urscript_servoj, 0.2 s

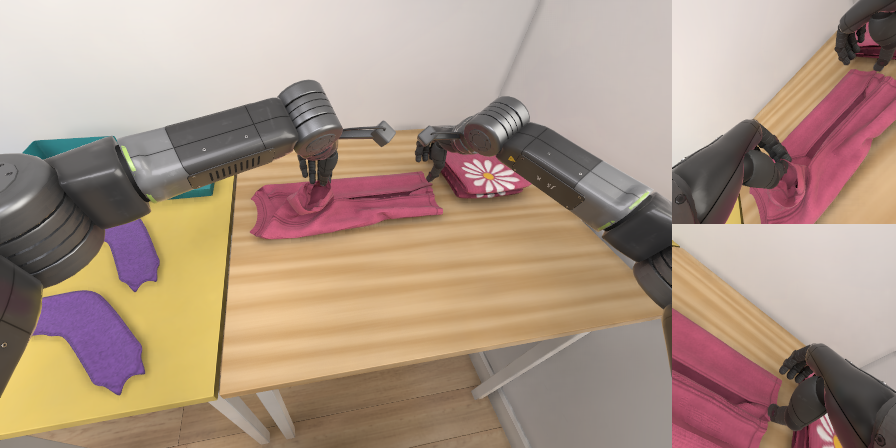R joints 82 53 -66 84 -126 57 -146, 678 -336 73, 17 0 -98, 98 0 17, 47, tips 15 16 124, 21 78 126, 4 78 125, -12 79 122, -28 80 109. L joints 102 4 -88 72 58 -71 60, 624 -93 100, 4 -1 -100, -97 23 -4, 0, tips 10 -49 121, 18 -54 125, 3 -58 125, -12 -51 122, -27 -53 109. Torso joints 176. Base. Camera 166 -18 476, 66 -14 -73, -18 -98 3
servoj([1.4315, 0.9194, -1.1462, 1.4640, -2.2018, 1.0031, -2.5535]) # right
rq_move(131) # right
set_thumb([0.015, 0.016, 0.124]) # right
set_index([0.021, 0.078, 0.126]) # right
set_middle([0.004, 0.078, 0.125]) # right
set_ring([-0.012, 0.079, 0.122]) # right
set_little([-0.028, 0.080, 0.109]) # right
servoj([1.7758, 0.0623, -1.5327, 1.2589, 1.0074, -1.2415, 1.0466]) # left
rq_move(255) # left
set_thumb([0.010, -0.049, 0.121]) # left
set_index([0.018, -0.054, 0.125]) # left
set_middle([0.003, -0.058, 0.125]) # left
set_ring([-0.012, -0.051, 0.122]) # left
set_little([-0.027, -0.053, 0.109]) # left
set_torso([0.176])
set_base([0.000, 0.000, 0.0000])

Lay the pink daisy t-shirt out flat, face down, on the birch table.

servoj([1.7934, 0.0797, -1.5304, 1.3693, 0.9756, -1.3132, 1.1575]) # left
set_thumb([0.019, -0.071, 0.107]) # left
set_index([0.019, -0.038, 0.117]) # left
set_middle([0.004, -0.048, 0.121]) # left
set_little([-0.028, -0.054, 0.109]) # left
set_base([0.000, 0.000, -0.0003])
